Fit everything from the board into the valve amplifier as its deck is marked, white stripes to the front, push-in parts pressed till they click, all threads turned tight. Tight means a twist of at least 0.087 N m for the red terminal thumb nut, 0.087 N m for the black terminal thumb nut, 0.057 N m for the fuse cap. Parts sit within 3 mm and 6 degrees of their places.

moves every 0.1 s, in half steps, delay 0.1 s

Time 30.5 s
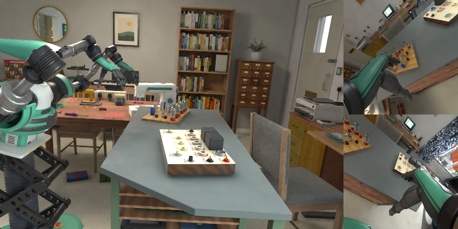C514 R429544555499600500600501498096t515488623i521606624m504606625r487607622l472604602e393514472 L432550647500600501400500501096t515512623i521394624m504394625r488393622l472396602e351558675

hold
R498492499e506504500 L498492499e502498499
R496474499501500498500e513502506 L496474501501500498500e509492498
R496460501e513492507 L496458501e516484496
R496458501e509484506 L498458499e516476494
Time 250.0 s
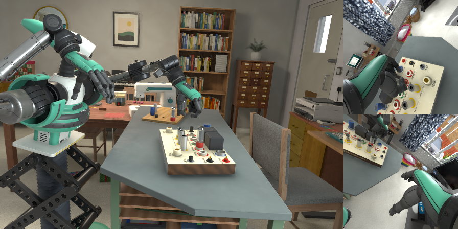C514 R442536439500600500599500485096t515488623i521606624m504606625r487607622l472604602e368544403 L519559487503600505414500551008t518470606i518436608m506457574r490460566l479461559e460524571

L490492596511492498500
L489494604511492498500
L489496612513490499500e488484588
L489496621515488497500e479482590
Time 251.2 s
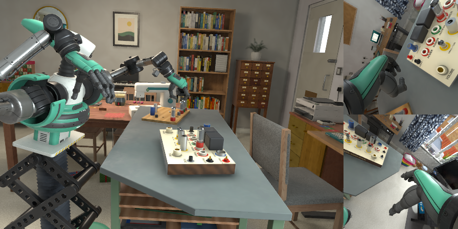C514 R442536439500600500599500485096t515488623i521606624m504606625r487607622l472604602e368544403 L511557568505594534404495527008t518470606i518436608m506457574r490460566l479461559e445521629

L487500655517486498500
L487500655517486496500
L488500653517486496500e432540554
L488500649517486498500
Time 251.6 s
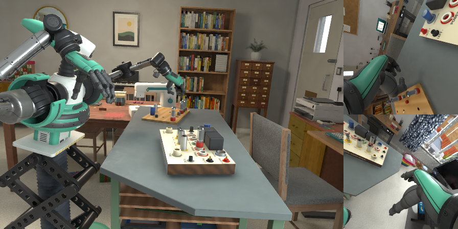C514 R442536439500600500599500485096t515488623i521606624m504606625r487607622l472604602e368544403 L508557601504589545401496517008t518470606i518436608m506457574r490460566l479461559e431531645

L487498645517486498500
L488500643517488498500
L489504637515488497500
L491506631515488497500
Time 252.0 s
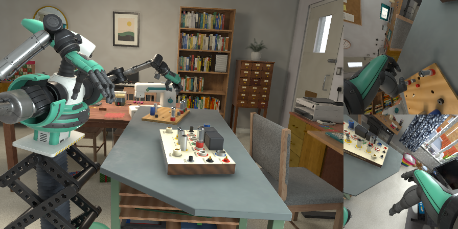C514 R442536439500600500599500485096t515488623i521606624m504606625r487607622l472604602e368544403 L505557633501584555400496507008t518470606i518436608m506457574r490460566l479461559e417540654

L490512623515488495500
L490518617513488497500
L492524609513490497500
L492530599511492496500e465532502
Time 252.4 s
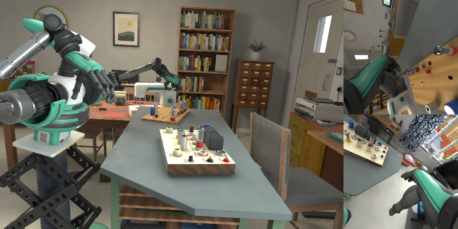C514 R442536439500600500599500485096t515488623i521606624m504606625r487607622l472604602e368544403 L503560659497578562400498498008t518470606i518436608m506457574r490460566l479461559e407548657

L492534588511492496500e470530504
L494538579509494498500e473524502
L495542569509494498500e477518501
L495544558507494497500e482516500
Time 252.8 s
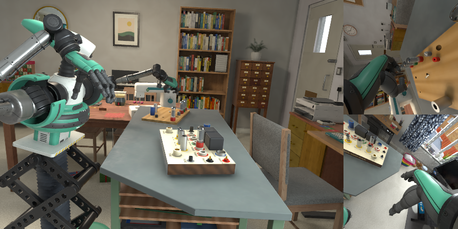C514 R442536439500600500599500485096t515488623i521606624m504606625r487607622l472604602e368544403 L501568678495573568400500492008t518470606i518436608m506457574r490460566l479461559e401554658

L495546548504496499500
L498546536504498499500
L499548524502498498500
L501544513
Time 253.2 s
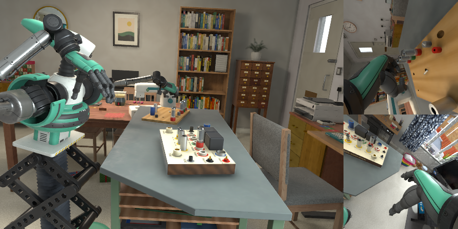C514 R442536439500600500599500485096t515488623i521606624m504606625r487607622l472604602e368544403 L500578688493571570401501489008t518470606i518436608m506457574r490460566l479461559e397557658

L499530506
L500512502
hold
hold
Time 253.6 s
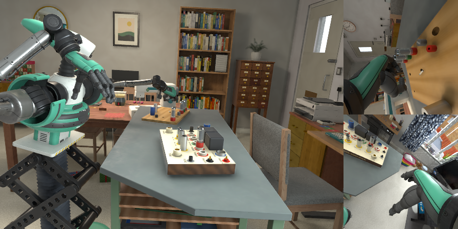C514 R442536439500600500599500485096t515488623i521606624m504606625r487607622l472604602e368544403 L500583689493571570401502489008t518470606i518436608m506457574r490460566l479461559e396557658

L500516500
L500532500
L500536500
L500530500
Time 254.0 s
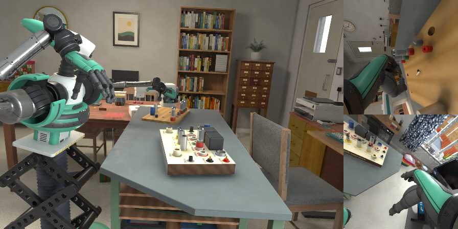C514 R442536439500600500599500485096t515488623i521606624m504606625r487607622l472604602e368544403 L500588689493571570401501489008t518470606i518436608m506457574r490460566l479461559e396557658

L500526500502500500500
L500520500
L500512500
L500508500
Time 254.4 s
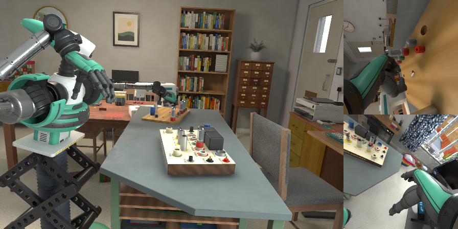C514 R442536439500600500599500485096t515488623i521606624m504606625r487607622l472604602e368544403 L500593689493570571401501489008t518470606i518436608m506457574r490460566l479461559e395557658

hold
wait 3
L500500500
L500504500
L500510500
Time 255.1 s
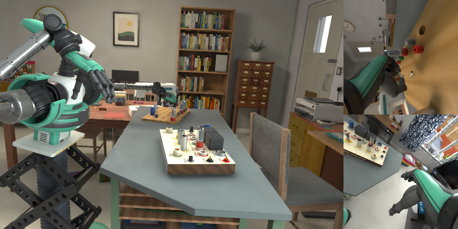C514 R442536439500600500599500485096t515488623i521606624m504606625r487607622l472604602e368544403 L501594689493570571401501489008t518470606i518436608m506457574r490460566l479461559e395557658

L500512502
L500512502
L500510500e498506500
L500510500e498506500
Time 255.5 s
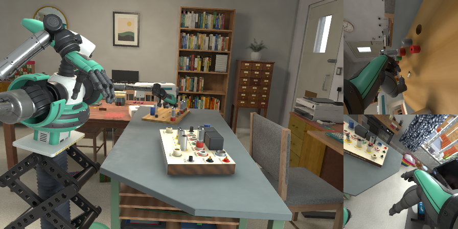C514 R442536439500600500599500485096t515488623i521606624m504606625r487607622l472604602e368544403 L500596689493570571401501489008t518470606i518436608m506457574r490460566l479461559e395557658

L500510502e498504500
L500510502e500500500
L500512502500498500500e500498500
L500512500e500500500
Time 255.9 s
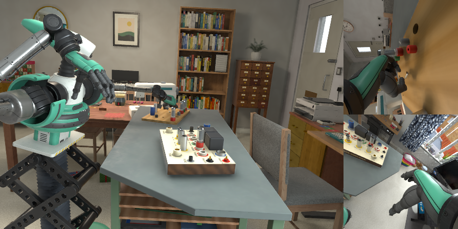C514 R442536439500600500599500485096t515488623i521606624m504606625r487607622l472604602e368544403 L500599689493570571401501489008t518470606i518436608m506457574r490460566l479461559e395558658

L500510500
L500510500
L502510500
L500512500
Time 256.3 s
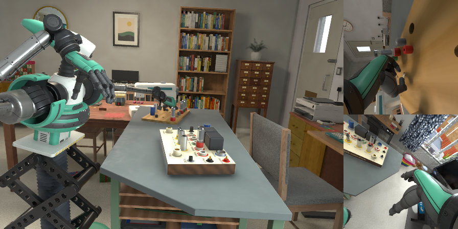C514 R442536439500600500599500485096t515488623i521606624m504606625r487607622l472604602e368544403 L501601689493570571401501488008t518470606i518436608m506457574r490460566l479461559e396558658

L500512500
L500510500
L500510500
L500500500
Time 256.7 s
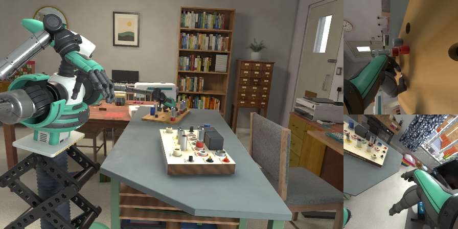C514 R442536439500600500599500485096t515488623i521606624m504606625r487607622l472604602e368544403 L501603689493570571401502488008t517470606i518436608m506457574r490460566l479461559e396558658

Lt501500501
hold
hold
hold
L500500502
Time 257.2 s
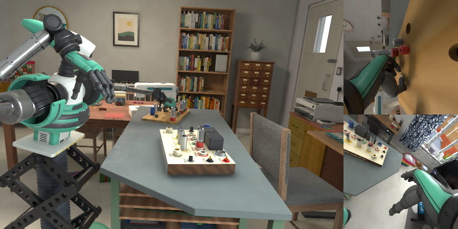C514 R442536439500600500599500485096t515488623i521606624m504606625r487607622l472604602e368544403 L501603689493570571401501488008t517469606i518436608m506457574r490460566l479461559e396558658

Lt500498500i500503500
Lt500495500i500505500
hold
Li501505500
Li500505500
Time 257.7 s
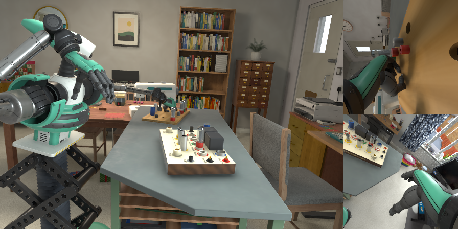C514 R442536439500600500599500485096t515488623i521606624m504606625r487607622l472604602e368544403 L501603689493570571401501488001t517465606i518441608m506457574r490460566l479461559e396558658

Lt500499500i500505500
L500502502t500498500i500505500
Lt500497500i500505500
hold
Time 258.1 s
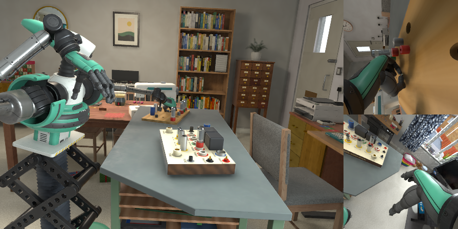C514 R442536439500600500599500485096t515488623i521606624m504606625r487607622l472604602e368544403 L501603689493570571401502488000t517463606i519446608m506457574r490460566l479461559e396558658

Lt500501499i500501499
Lt501499498i501503497m500500498r500500498l500500499
Lt501497498m500500497r500500497l500500497
Li501504499m500500497r500500497
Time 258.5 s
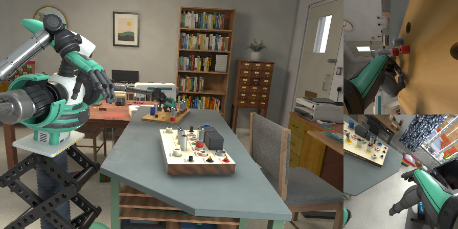C514 R442536439500600500599500485096t515488623i521606624m504606625r487607622l472604602e368544403 L501603690493570571401502488000t517464606i519447607m506457573r490460565l479461559e396558658

Lm500500497r500500497l501500497
Lm500500497r500500497
Lt500496499i500504498m500500497r500500497l500500498
L500504502t501496498m500500497r500500497l500500498
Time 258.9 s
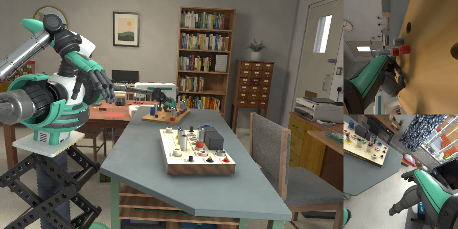C514 R442536439500600500599500485096t515488623i521606624m504606625r487607622l472604602e368544403 L501603690493570571401502488000t517463606i519448608m507456569r490460562l479461555e396558658

hold
Lt501496498m500500497r500499498l500499498
hold
hold
Lm500499499r499499499l500499499
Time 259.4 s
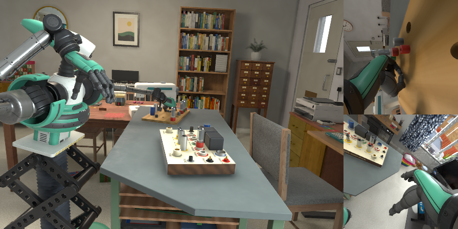C514 R442536439500600500599500485096t515488623i521606624m504606625r487607622l472604602e368544403 L501603690493570571401502488000t517463606i519448608m507456565r490459558l479460553e396558658

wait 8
L498500500
L498496500
L500492500r500499500
L500488500t501497499i501503498m500500501r500499501l501500501
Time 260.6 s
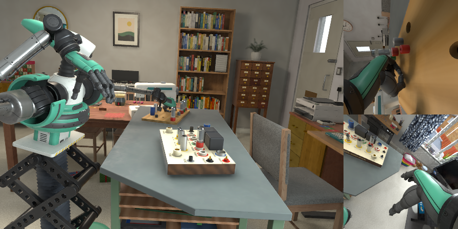C514 R442536439500600500599500485096t515488623i521606624m504606625r487607622l472604602e368544403 L500603690493571571401501488000t517463606i519448608m507455564r490459558l478459552e396558658

L500486500m500501502l501501502
L500488500m500501503r500500502
L500488500i500502499
L500484500
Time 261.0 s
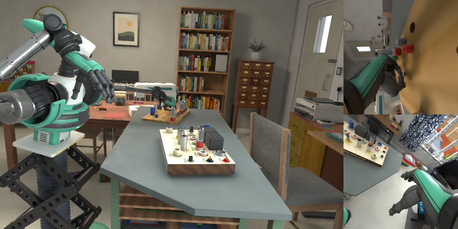C514 R442536439500600500599500485096t515488623i521606624m504606625r487607622l472604602e368544403 L500600690493570571401501488000t518463606i520448608m507456566r490458559l479460553e396558658

L500480500498500500500
L500476500494500499500
L498474498490498498500
L498474498487498495500
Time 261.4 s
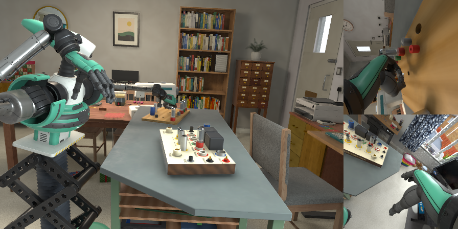C514 R442536439500600500599500485096t515488623i521606624m504606625r487607622l472604602e368544403 L501596689493572569401502489000t518463606i519448608m507456567r490458560l479460554e396558658

L499476496481496494500
L499476496477496493500
L497480495471494491500
L497484495467494490500
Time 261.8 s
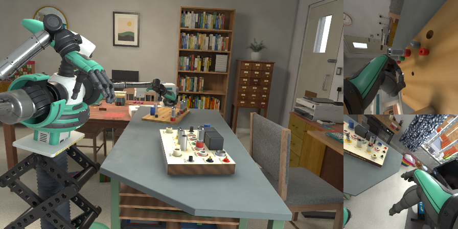C514 R442536439500600500599500485096t515488623i521606624m504606625r487607622l472604602e368544403 L500592688495581559401504486000t518463606i519448608m507456567r490458560l479460554e395558658

L495492493461492489500e494510499
L495496493460492489500e492512498
L495498493456492488500
L495496493454492487500
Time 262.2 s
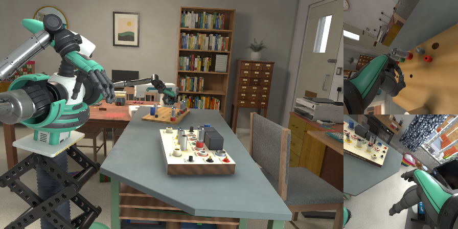C514 R442536439500600500599500485096t515488623i521606624m504606625r487607622l472604602e368544403 L500590686499594535403507479000t518463606i519448608m507456567r490458560l479460554e393560658

L495496493454492485500e495520497
L495498493452490485500
L496500491452490487500
L494500492452492487500
